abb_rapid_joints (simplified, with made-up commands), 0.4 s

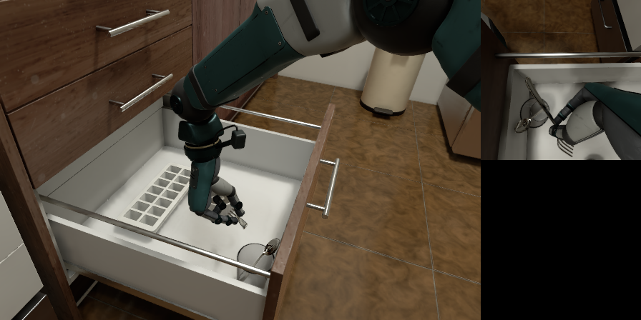R joints 15 63 68 64 -73, 564 -162 161, -51 -46 -73, 27 72 -64, 0, tips 15 38 124, 16 55 126, 6 44 68. Torso joints 164. Camera 337 252 625, 39 -72 -58, -86 -51 6
MoveAbsJ [14.8,63.1,68.0,63.6,-72.9], v10, fine, tool0;
g_MoveTo 0.0;
Set_thumb [15.0,37.6,124.1];
Set_index [16.1,55.2,125.6];
Set_middle [6.5,43.9,67.8];
Set_torso [164.5];

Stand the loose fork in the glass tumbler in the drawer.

MoveAbsJ [14.0,68.8,58.1,82.4,-83.0], v200, fine, tool0;
Set_thumb [15.8,40.4,123.2];
Set_index [16.8,51.4,124.6];
Set_middle [6.5,43.9,67.9];
